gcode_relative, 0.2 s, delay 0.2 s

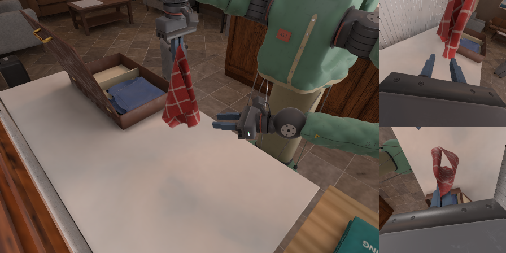R 716 -105 423, 0 0 -100, 100 -1 0, 2. L 690 60 261, 40 -88 -27, -91 -41 -1, 36. Base. Camera 1146 393 736, -52 -53 -67, -72 69 1

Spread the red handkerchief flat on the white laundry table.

T1 G91 G1 X0.0 Y0.0 Z0.0 A0.0 B0.0 C0.0 S0.2
T2 G91 G1 X0.8 Y-8.1 Z8.4 A-0.2 B0.4 C5.0 S32.0
